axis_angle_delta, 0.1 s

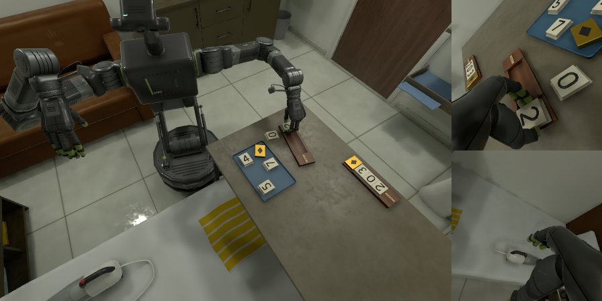R 436 -253 309, 0 0 -100, 100 0 0, 96, tips 15 -12 123, 21 106 124, 4 106 125, -13 107 122, -28 104 102. L 340 535 27, 0 -1 -100, -100 -4 0, 39, tips 15 -19 124, 24 -73 125, 7 -74 125, -10 -43 56, -22 -42 51. Base. Camera 918 94 849, -52 12 -84, 23 97 -1

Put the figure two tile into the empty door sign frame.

right position: 0.0 0.0 0.0; rotation: 0.88 0.47 0.04 0.1; thumb: 0.0 0.0 0.0
left position: 0.0 0.1 -0.5; gripper: 2.4; thumb: 0.1 -1.3 -0.2; index: -0.1 0.8 -0.1; middle: 0.0 0.5 -0.1; ring: 0.0 0.0 0.0; little: 0.0 0.0 0.0
base: 0.0 0.0 0.0
